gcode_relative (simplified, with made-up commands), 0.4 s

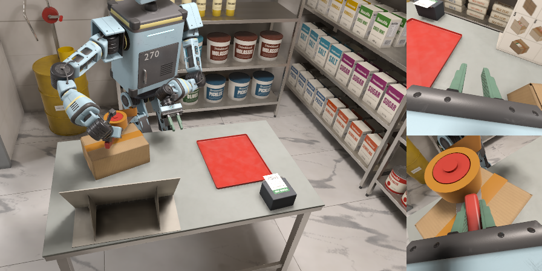R 337 -434 184, -48 59 -65, 76 64 1, 22. L 453 -161 158, 84 -25 -47, -30 -96 -2, 31. Base. Camera 1457 -978 1124, -56 56 -61, 67 74 6

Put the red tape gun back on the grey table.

T1 G91 G1 X-0.3 Y-0.4 Z0.1 A0.0 B0.0 C0.0 S0.0
M100 (base) 26.1 0.4 13.7
